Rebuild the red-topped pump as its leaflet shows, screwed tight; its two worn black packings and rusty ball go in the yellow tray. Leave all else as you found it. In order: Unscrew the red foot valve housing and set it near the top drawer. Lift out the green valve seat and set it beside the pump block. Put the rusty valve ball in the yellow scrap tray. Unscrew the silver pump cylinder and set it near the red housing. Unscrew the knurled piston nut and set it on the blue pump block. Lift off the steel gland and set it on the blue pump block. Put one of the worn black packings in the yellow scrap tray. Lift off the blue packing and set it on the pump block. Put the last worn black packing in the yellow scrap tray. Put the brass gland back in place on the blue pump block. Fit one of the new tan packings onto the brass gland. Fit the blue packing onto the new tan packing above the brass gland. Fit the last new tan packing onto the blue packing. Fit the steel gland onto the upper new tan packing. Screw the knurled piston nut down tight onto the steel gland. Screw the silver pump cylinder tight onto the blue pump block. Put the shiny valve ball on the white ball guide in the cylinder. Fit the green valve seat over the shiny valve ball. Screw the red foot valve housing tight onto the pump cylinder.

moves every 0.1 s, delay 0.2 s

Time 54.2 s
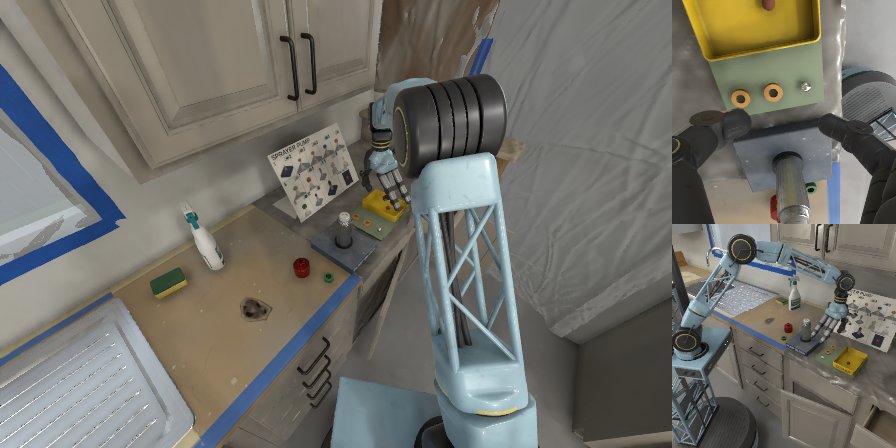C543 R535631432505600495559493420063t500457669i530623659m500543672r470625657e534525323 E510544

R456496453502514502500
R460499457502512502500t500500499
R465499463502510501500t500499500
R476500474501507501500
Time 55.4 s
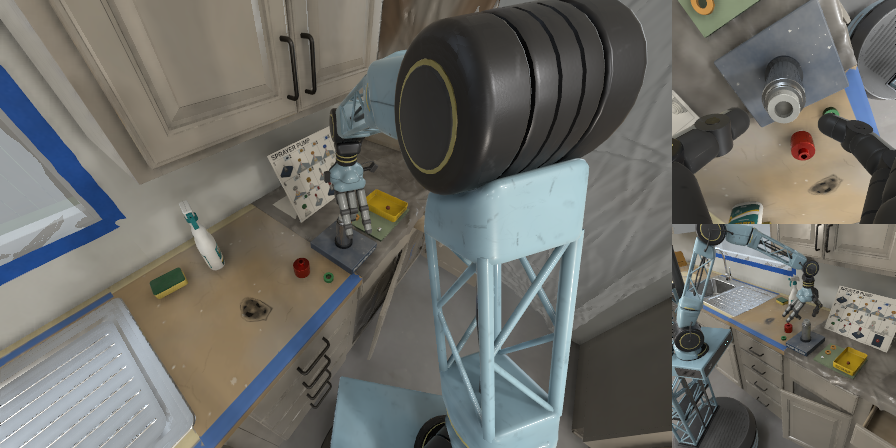C544 R508627403500600500534500406064t500456670i530623659m500543672r470625657e530512299 E510544

R501532499
R501535499
R500533500t500502497i500502498m500498497
R500524500t500505492m500495493
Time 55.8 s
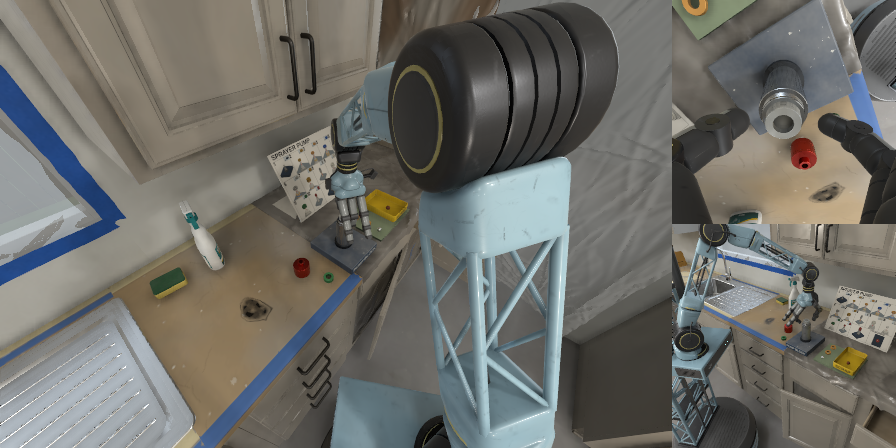C543 R509637403500600500534500406064t500455670i530622659m500543672r470625657e528515303 E510544

R500515500t500505492m500495492
R500507500m500495492e492503501
R501503499m500495495e490502499
R500501499t500501498m500500499e493501499
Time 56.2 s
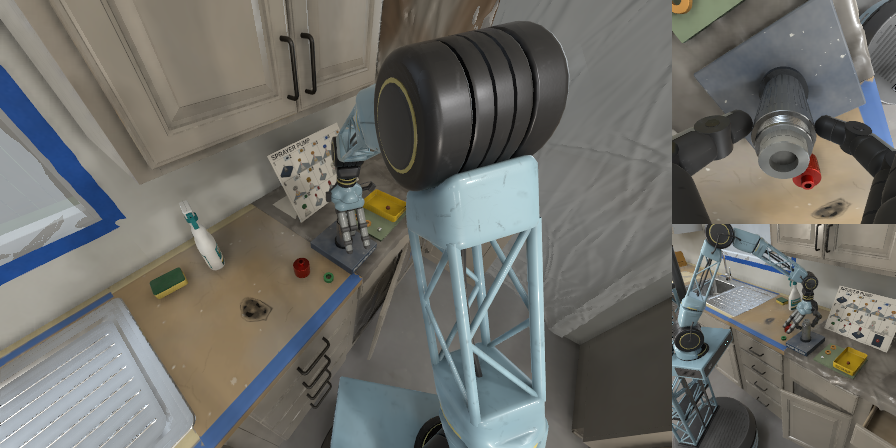C544 R509646403500600500534500406053t500461663i530622660m500537664r470625657e526517306 E510544

Rt500504503m500493499r500499501e498501500
Rt500513502i500499500m500479493r500494505
R500500500t500523497i500496503m500466484r500493506
Rt500525493i500493505m500464481r500493506
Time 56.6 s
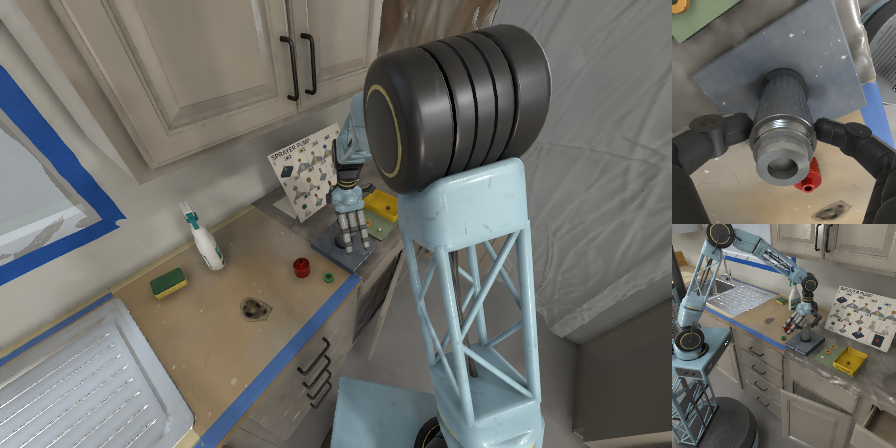C543 R509646403500600500534500406049t500462661i530621660m500535662r470624657e524517305 E510544

R500500500500491499500t500525491i500494504m500464478r500492506
R500500500499473499500t500524488i500497502r500492506
R500500500499459500500i500499500r500492506
R500500499499452500500m500464479r500492505
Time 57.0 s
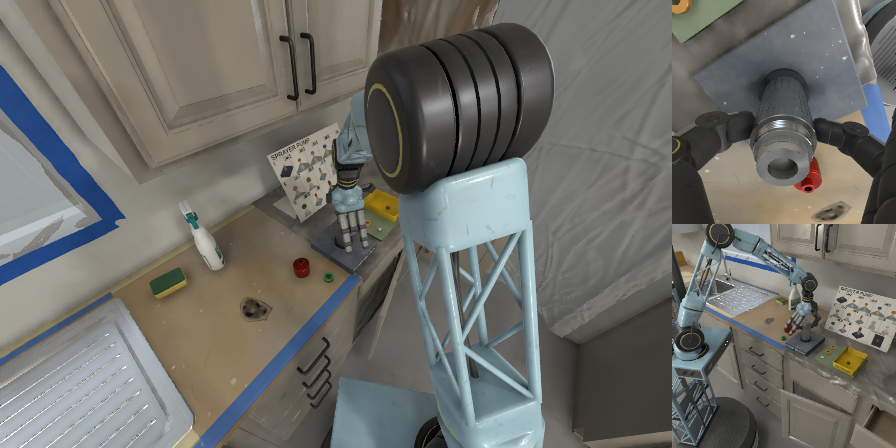C544 R509646403500600501541501409046t500464663i530608670m500533661r470615665e525517305 E510544

R500499499500451500500r500492505
R500499499500451500500
R500499499499451500500i500505497m500465480r500494503
R501499499500452500500
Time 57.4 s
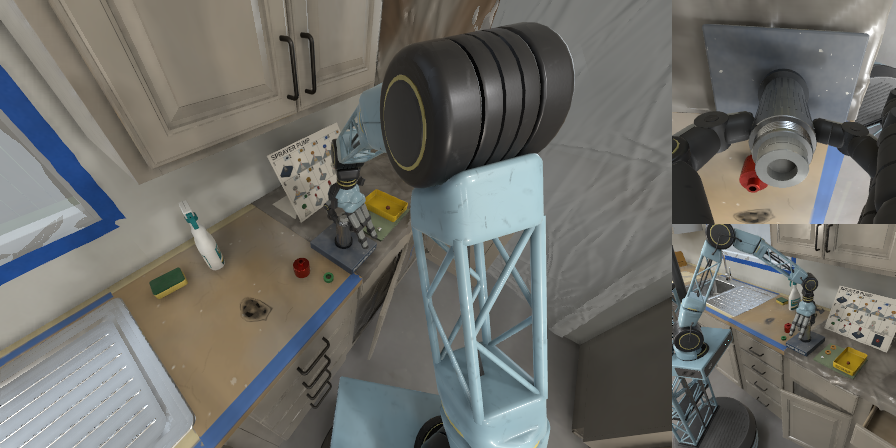C544 R509646403500600500588500452046t500464662i530603674m500533661r470605671e531516307 E510544

R501499498500452500500m500465481r500495502
R501498498500452500500r500495502
R501499498500452500500
R502498498500452500500t500525489r500496502
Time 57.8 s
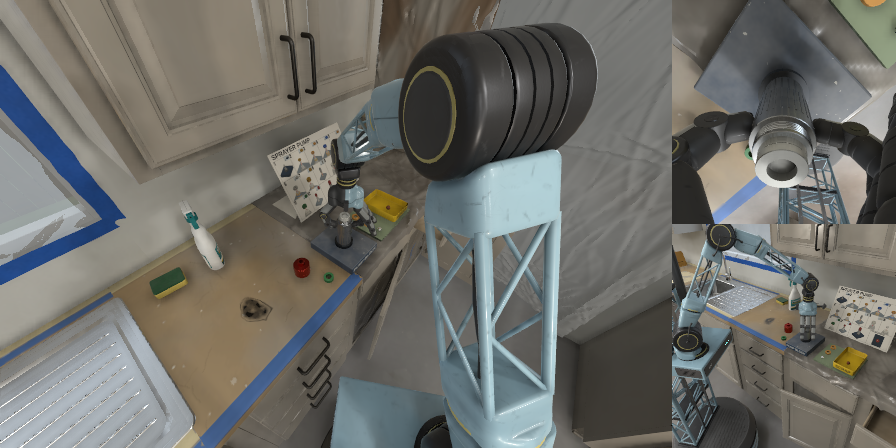C544 R509646404500600500599500517046t500464662i530607671m500533660r470599674e536516309 E510544

R502498498500452500500
R502498498500452500500
R503498498500452500500
R503498499500452501500
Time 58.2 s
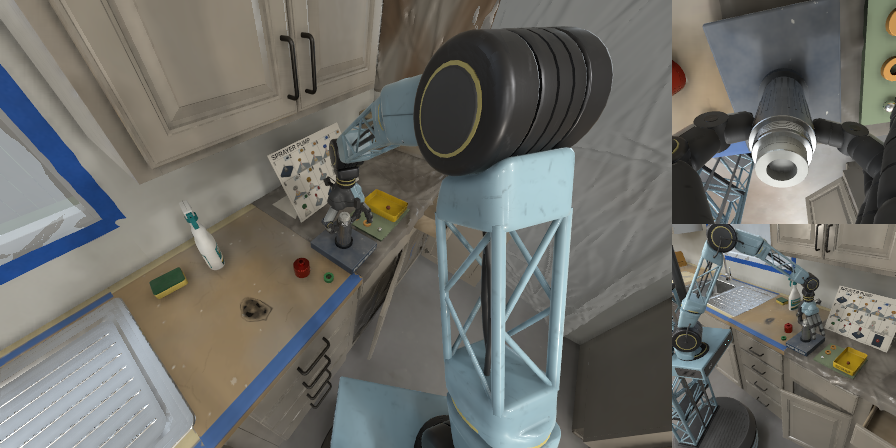C544 R509646403500600499567500574046t500464662i530608671m500533660r470595676e541516311 E510544

R503498499500452501500
R503498499501452501500
R503498499501452500500
R503498500500452500500
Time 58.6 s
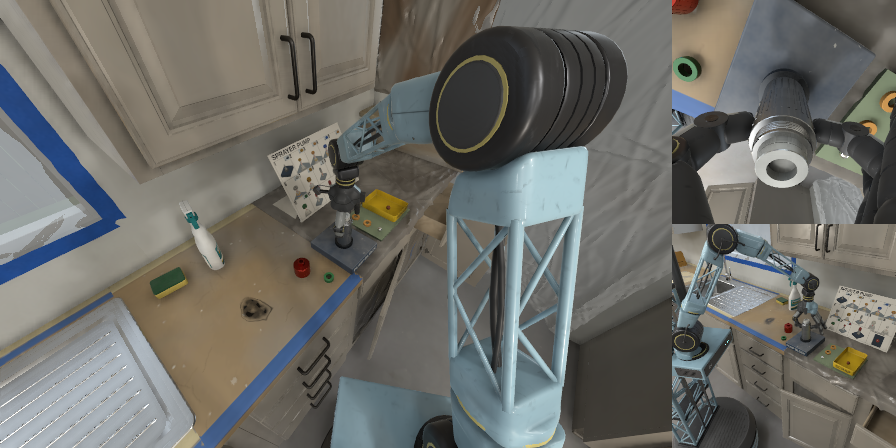C544 R508646403500600499507501600046t500464662i530608671m500533660r470594677e545516312 E510544

R504498500500451500500
R504498501500450501500
R504498501500450501500
R503498501500450501500e520503506
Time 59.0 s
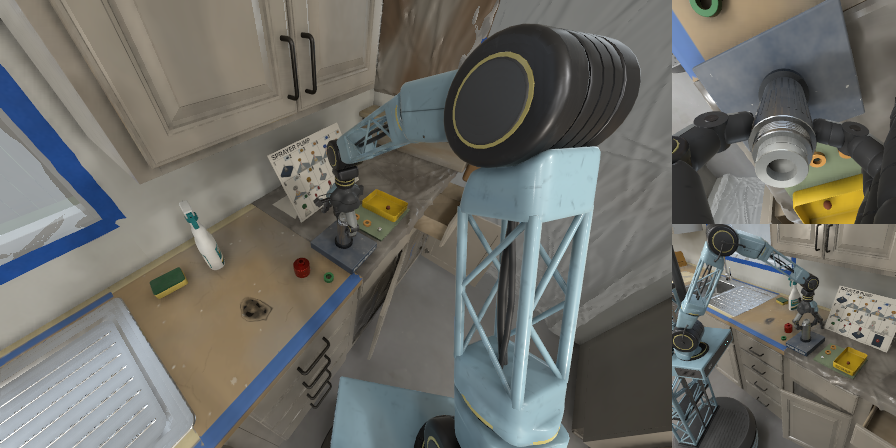C544 R508646403501600500443501582046t500464662i530608671m500533660r470594677e551517314 E510544

R503498501500450501500
R503498502500450501500t500525488m500465482
R503498502500451501500
R502498502500450501500
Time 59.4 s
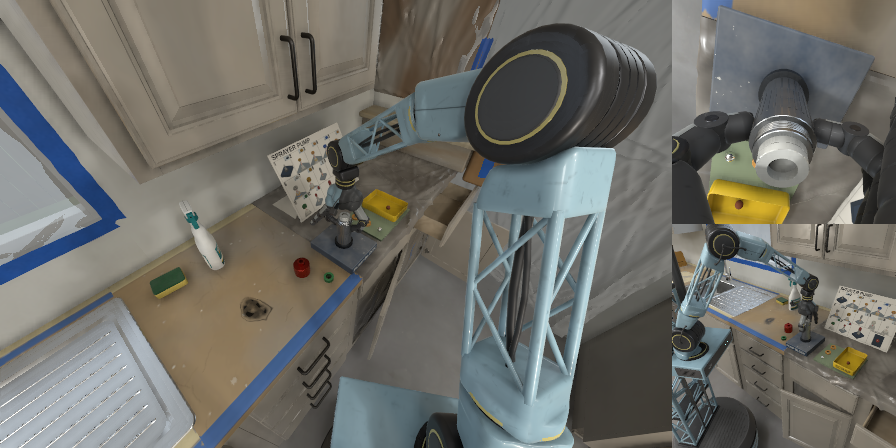C543 R508646403501600500403501526046t500464662i530608671m500533660r470594677e557518317 E510544

R502498502500450501500
R501497502500450501500
R501497502500450500500
R501497502500450500500
